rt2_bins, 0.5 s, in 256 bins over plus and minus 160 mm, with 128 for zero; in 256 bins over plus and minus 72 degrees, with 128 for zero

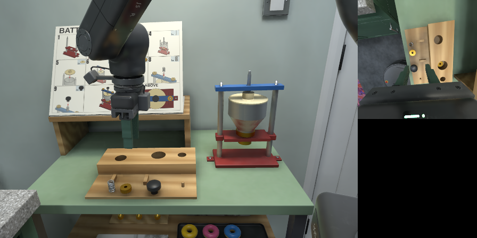R 562 -159 149, 6 2 -100, 31 -95 0, 42. Camera 246 261 392, 38 -85 -36, -92 -40 -4

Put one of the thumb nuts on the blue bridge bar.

0 140 147 72 126 134 127 156
